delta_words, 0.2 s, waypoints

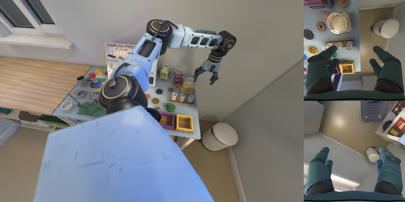R 390 219 -283, 0 100 0, -36 0 93, 112, tips 19 -66 131, 19 66 131, -19 66 131, -19 -66 131. L 316 428 474, -1 100 0, 97 1 -25, 83, tips 19 51 132, 19 -48 132, -19 -48 132, -19 48 132. Base. Head 69 54. Camera 632, 0 81 59, 100 0 0

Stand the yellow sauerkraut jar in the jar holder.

R right 0t500500500i500500500m500500500r500500500 L left 11 down 24 away 31 ccw 9 open 6t500502499i500495499m500495499r500505499 B500500500
